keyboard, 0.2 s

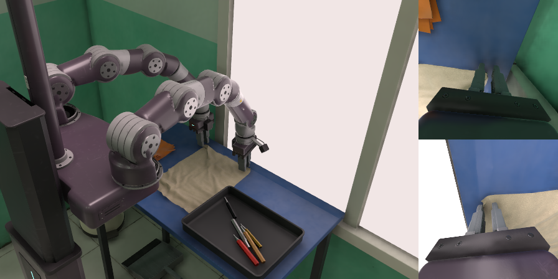R 146 1020 1284, 4 100 6, -55 7 -83, 19. L -10 1019 1437, 7 100 4, 68 -8 73, 19. Base. Camera 1041, 1 58 82, 100 -1 0

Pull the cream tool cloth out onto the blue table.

R> d3 w1 i1 l1 z5 L> d1 f1 w3 i1 l1 z6
